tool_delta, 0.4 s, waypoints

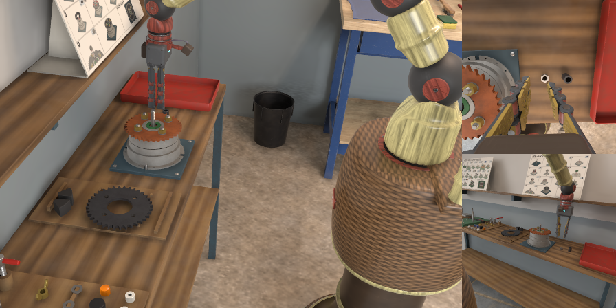R -171 695 1356, -4 100 1, 13 -1 99, 30. Base. Camera 800, 3 54 84, 100 -6 0

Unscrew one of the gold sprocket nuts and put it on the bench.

R509360429501505501500 B500500500
